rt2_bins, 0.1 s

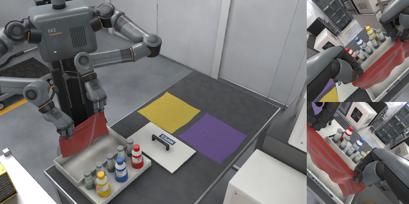R 547 -146 181, 0 0 -100, 85 53 0, 0, tips 16 40 124, 24 53 125, 6 49 126, -14 43 56. L 485 3 212, -1 0 -100, -99 -17 1, 0, tips 15 -46 122, 24 -51 124, 6 -50 125, -14 -43 56. Base. Camera 1465 -206 1039, -70 35 -63, 45 89 0

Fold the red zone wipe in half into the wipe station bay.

0 126 127 122 128 128 128 255 128 128 128 128 128 128 128 128 128 128 128 128 126 127 123 128 128 128 255 128 128 128 128 128 128 128 128 128 128 128 128 128 128 128
